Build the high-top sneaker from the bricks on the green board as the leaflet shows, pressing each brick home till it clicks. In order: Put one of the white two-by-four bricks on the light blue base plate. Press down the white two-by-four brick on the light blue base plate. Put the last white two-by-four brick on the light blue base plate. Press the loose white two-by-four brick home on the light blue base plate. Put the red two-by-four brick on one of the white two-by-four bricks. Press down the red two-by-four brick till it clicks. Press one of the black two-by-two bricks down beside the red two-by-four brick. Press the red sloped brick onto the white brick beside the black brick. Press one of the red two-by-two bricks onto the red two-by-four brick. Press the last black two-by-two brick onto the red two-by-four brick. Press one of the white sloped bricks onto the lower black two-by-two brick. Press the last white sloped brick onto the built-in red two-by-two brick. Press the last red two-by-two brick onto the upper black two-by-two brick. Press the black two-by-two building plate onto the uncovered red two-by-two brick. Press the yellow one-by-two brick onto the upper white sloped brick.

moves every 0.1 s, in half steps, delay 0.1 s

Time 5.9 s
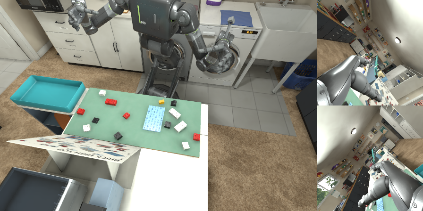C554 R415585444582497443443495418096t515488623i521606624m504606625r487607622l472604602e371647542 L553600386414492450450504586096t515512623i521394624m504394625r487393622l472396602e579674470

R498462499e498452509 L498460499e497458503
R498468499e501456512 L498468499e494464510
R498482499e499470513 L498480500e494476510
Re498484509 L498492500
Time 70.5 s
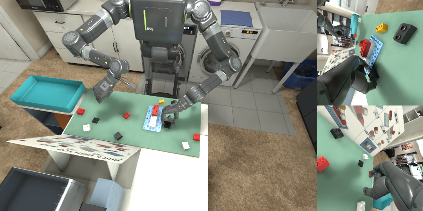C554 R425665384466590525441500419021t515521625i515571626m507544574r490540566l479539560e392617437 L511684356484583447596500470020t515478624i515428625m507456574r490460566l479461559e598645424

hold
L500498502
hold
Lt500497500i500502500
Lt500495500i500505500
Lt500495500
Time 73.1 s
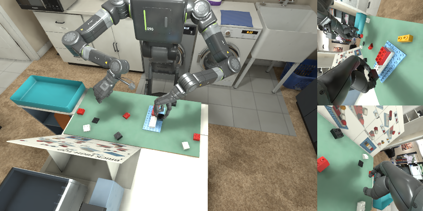C554 R425665384466590525441500419021t515521625i515571626m507544574r490540566l479539560e392617437 L499669360488583446598500478015t515473624i516432625m507455563r490458556l478458551e590644417

L462504515
L477510510500498502500
L491510506
hold
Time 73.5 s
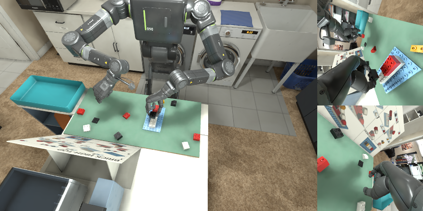C554 R425665384466590525441500419021t515521625i515571626m507544574r490540566l479539560e392617437 L491670362489583445598500481015t515473624i516432625m507455563r490457556l478458551e586646417

L500500502
hold
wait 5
L507508503
L513518504500502502500
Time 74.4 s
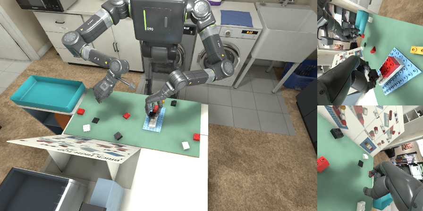C554 R425665384466590525441500419021t515521625i515571626m507544574r490540566l479539560e392617437 L491671362489583445598500481015t515473624i516432625m507455563r490457556l478458551e586646417

L511524504
L505522503
L501518504
L499510504
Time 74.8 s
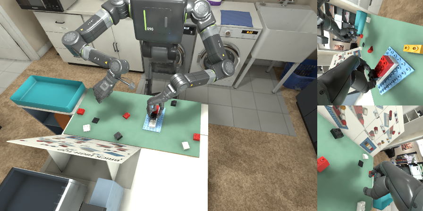C554 R425665384466590525441500419021t515521625i515571626m507544574r490540566l479539560e392617437 L493676362488583446598501480015t515473624i516432625m507455563r490457556l478458551e588648419

L501504504
L501504504
hold
L500502502
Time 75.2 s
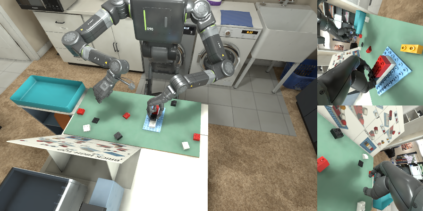C554 R425665384466590525441500419021t515521625i515571626m507544574r490540566l479539560e392617437 L493678363488583446598501480015t515473624i516432625m507455563r490457556l478458551e588648420

hold
hold
Lt503485496
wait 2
L500504502t503478493i503521493
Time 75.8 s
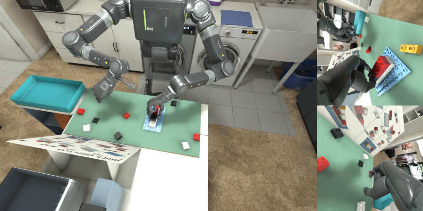C554 R425665384466590525441500419021t515521625i515571626m507544574r490540566l479539560e392617437 L493678363488583446598501480015t515473624i516432625m507455563r490457556l478458551e588648420

L500508502500502500500t503476492i503524492
L502514502
L502518502500502502500t504476492
L502520502503500504500
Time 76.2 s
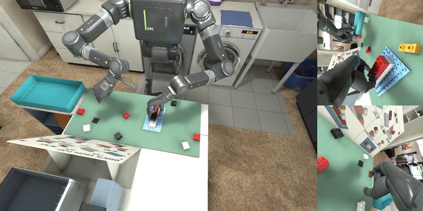C554 R425665384466590525441500419021t515521625i515571626m507544574r490540566l479539560e392617437 L493679363486583445598502479014t514473624i515432625m507455563r490457556l478458551e588649420

L502516502503500504500
hold
L500516500
L500516500501500494500
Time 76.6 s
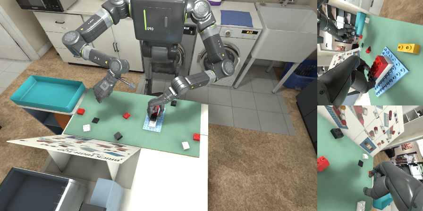C554 R426665384466590525441500419021t515521625i515571626m507544574r490540566l479539560e392617437 L493679363484582446598504479014t513472623i515432625m507455563r490457556l478458551e589649421

L498516502500500490500
L498516500500500490500
hold
hold
